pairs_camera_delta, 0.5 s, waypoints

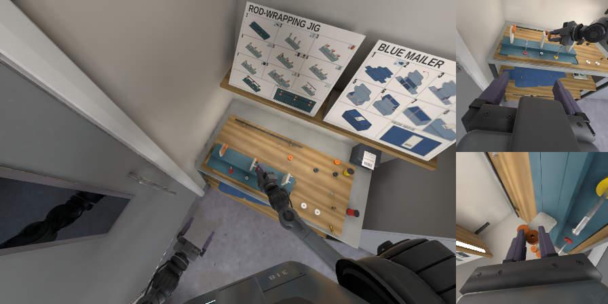R 167 90 858, -23 -57 79, -29 82 50, 27. L -111 320 687, 47 -57 68, 86 48 -18, 94. Base. Camera 957, 0 -36 -93

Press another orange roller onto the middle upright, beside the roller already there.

R: position x=-12 y=-7 z=+2 grip=-11 | base forward=+0 left=+0 turn_left=+0.0
